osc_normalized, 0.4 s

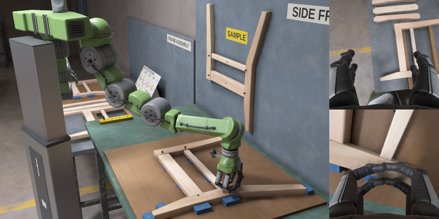R 277 -724 866, 1 0 -100, 100 3 1, 0, tips 18 -3 126, 18 9 130, -18 6 130, -18 -5 130. L 328 691 1001, 22 43 -88, 89 -46 0, 126, tips 18 74 147, 18 -74 147, -18 -74 147, -18 74 147. Base. Camera -664 -1456 1646, 61 71 -36, 75 -66 -3

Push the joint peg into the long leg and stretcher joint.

[0.002, -0.006, -0.001, 0.000, 0.000, 0.000, 1.00, 0.000, 0.007, -0.008, 0.000, -0.017, -0.012, 0.000, -0.013, -0.013, 0.000, 0.013, -0.013, 0.002, -0.003, 0.001, 0.000, 0.000, 0.000, -1.00, 0.000, 0.000, 0.000, 0.000, 0.000, 0.000, 0.000, 0.000, 0.000, 0.000, 0.000, 0.000, 0.000, 0.000, 0.000]
